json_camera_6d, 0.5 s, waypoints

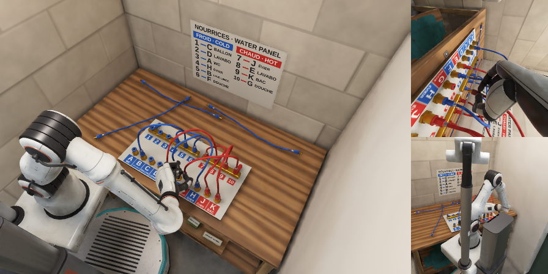R -86 148 1102, 56 -22 80, -75 -53 38, 1, tips 24 50 155, 26 81 158, 9 64 89, -14 61 79, -31 60 72. Base. Camera 1124, 0 -59 -80
{"arm": {"position": [-0.086, 0.148, 1.102], "rotation": [-0.342, 0.816, 0.466, -0.754, -0.535, 0.382], "gripper": 0.001, "thumb": [0.024, 0.050, 0.155], "index": [0.026, 0.081, 0.158], "middle": [0.009, 0.064, 0.089], "ring": [-0.014, 0.061, 0.079], "little": [-0.031, 0.060, 0.072]}, "base": [0.000, 0.000, 0.000]}

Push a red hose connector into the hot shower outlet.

{"arm": {"position": [-0.079, 0.151, 1.142], "rotation": [-0.261, 0.846, 0.465, -0.793, -0.462, 0.396], "gripper": 0.000, "thumb": [0.026, 0.074, 0.141], "index": [0.031, 0.058, 0.143], "middle": [0.009, 0.064, 0.089], "ring": [-0.015, 0.060, 0.080], "little": [-0.031, 0.059, 0.072]}, "base": [0.000, 0.000, 0.000]}
